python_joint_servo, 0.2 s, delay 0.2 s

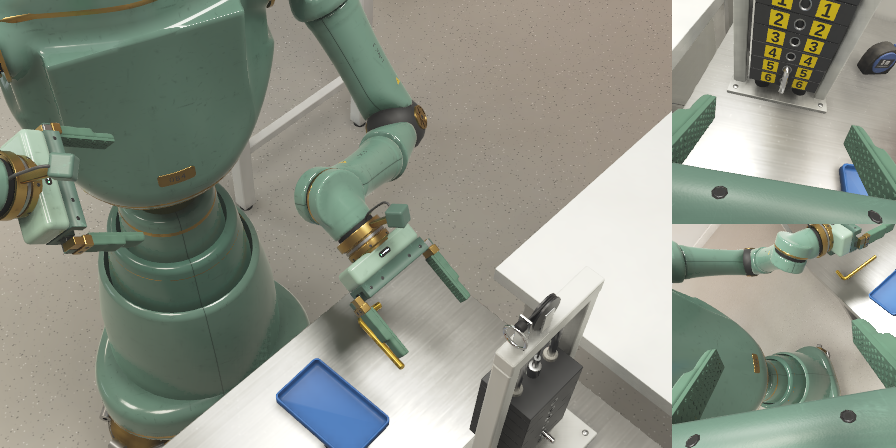R joints 86 42 -42 104 -91 111 -42, 407 -112 377, -20 75 -64, 94 -5 -35, 110. L joints 32 22 -37 118 12 -107 -90, 564 219 117, 84 32 -44, 36 -93 0, 110. Torso joints 326. Camera 1137 -164 1230, -55 24 -80, 40 92 0
right.servo_j([1.509, 0.737, -0.733, 1.814, -1.588, 1.936, -0.735])
right.gripper.move(0.110)
left.servo_j([0.554, 0.388, -0.649, 2.053, 0.217, -1.867, -1.579])
left.gripper.move(0.110)
torso.move(0.326)

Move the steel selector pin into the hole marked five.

finish()
